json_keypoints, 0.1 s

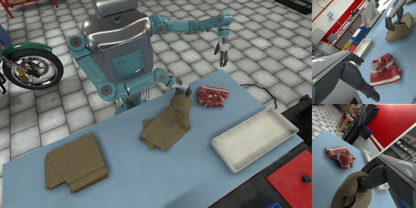R 460 212 160, 13 19 -97, 53 81 23, 4, tips 17 38 124, 23 57 125, 5 58 125. L 381 514 253, 0 0 -100, -94 34 0, 96, tips 15 12 123, 21 -106 124, 4 -106 125. Base. Camera 964 -230 956, -53 26 -81, 47 88 -2
{"right": {"points": [444.5, 189.4, 277.1, 453.5, 201.9, 157.5, 466.4, 221.6, 163.0], "thumb": [17.1, 38.3, 123.6], "index": [22.6, 57.1, 124.7], "middle": [4.9, 57.6, 125.3]}, "left": {"points": [381.4, 513.2, 373.0, 326.9, 533.5, 253.1, 435.9, 493.9, 252.9], "thumb": [15.2, 12.0, 123.1], "index": [21.2, -105.7, 124.2], "middle": [4.1, -106.2, 125.3]}, "base": [0.0, 0.0, 0.000]}

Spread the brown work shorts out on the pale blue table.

{"right": {"points": [430.3, 204.7, 260.0, 436.9, 215.0, 140.2, 446.9, 231.9, 143.9], "thumb": [18.6, 63.4, 111.9], "index": [19.5, 41.2, 118.2], "middle": [5.0, 47.5, 120.6]}, "left": {"points": [381.2, 513.3, 372.8, 326.7, 533.5, 252.9, 435.7, 493.9, 252.7]}, "base": [0.0, 0.1, 0.000]}
